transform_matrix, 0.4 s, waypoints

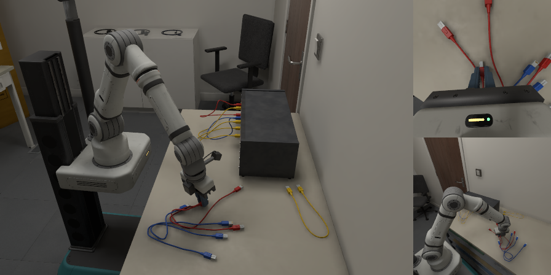R 487 -263 20, 13 16 -98, 77 -64 0, 10. Base. Camera 629 -1067 745, -13 85 -51, 99 15 -1
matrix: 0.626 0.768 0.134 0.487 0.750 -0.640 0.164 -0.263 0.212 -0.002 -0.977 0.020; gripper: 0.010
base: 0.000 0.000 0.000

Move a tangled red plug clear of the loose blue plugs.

matrix: 0.500 0.866 0.008 0.471 0.840 -0.487 0.238 -0.251 0.210 -0.113 -0.971 0.065; gripper: 0.000
